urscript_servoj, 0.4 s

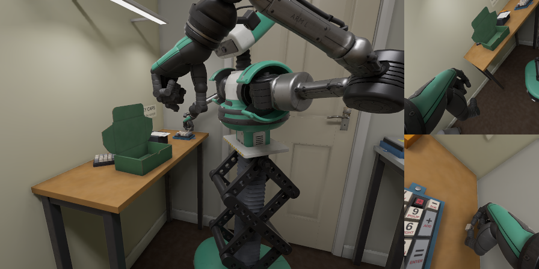R joints 86 131 -112 112 40 -44 60, 167 -679 12, -17 -12 -98, 59 -81 0, 3, tips 18 33 106, 18 59 108, 6 43 71, -9 40 63, -21 39 57. L joints 82 108 -52 106 128 -87 -43, 329 438 326, 1 0 -100, -65 76 -1, 16, tips 17 -25 107, 17 -69 108, 7 -43 74, -10 -40 66, -21 -39 60. Torso joints 281. Base. Camera 372 829 392, -19 -95 -26, -98 20 0
servoj([1.4963, 2.2836, -1.9544, 1.9570, 0.6917, -0.7641, 1.0493]) # right
rq_move(246) # right
set_thumb([0.018, 0.033, 0.106]) # right
set_index([0.018, 0.059, 0.108]) # right
set_middle([0.006, 0.043, 0.071]) # right
set_ring([-0.009, 0.040, 0.063]) # right
set_little([-0.021, 0.039, 0.057]) # right
servoj([1.4357, 1.8883, -0.9102, 1.8482, 2.2375, -1.5112, -0.7590]) # left
rq_move(212) # left
set_thumb([0.017, -0.025, 0.107]) # left
set_index([0.017, -0.069, 0.108]) # left
set_middle([0.007, -0.043, 0.074]) # left
set_ring([-0.010, -0.040, 0.066]) # left
set_little([-0.021, -0.039, 0.060]) # left
set_torso([0.281])
set_base([0.000, 0.000, 0.0000])

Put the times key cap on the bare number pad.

servoj([1.1997, 2.4322, -1.8198, 2.0641, 0.9625, -0.3134, 0.5281]) # right
rq_move(255) # right
set_thumb([0.018, 0.039, 0.103]) # right
set_index([0.020, 0.052, 0.105]) # right
set_middle([0.006, 0.043, 0.067]) # right
set_ring([-0.010, 0.040, 0.059]) # right
set_little([-0.021, 0.040, 0.054]) # right
set_index([0.016, -0.070, 0.107]) # left
set_little([-0.022, -0.040, 0.059]) # left
set_base([0.000, 0.000, 0.0001])
